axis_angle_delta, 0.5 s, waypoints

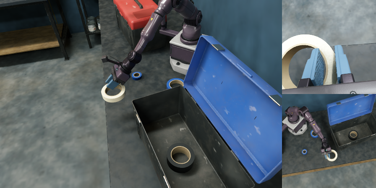R 563 -141 195, 55 -47 -69, -65 -76 0, 22. Camera 1076 476 889, -54 -46 -70, -58 81 -8

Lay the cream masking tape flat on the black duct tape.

position: 2.9 9.2 7.0; rotation: 0.01 -0.02 1.00 17.9; gripper: 0.0
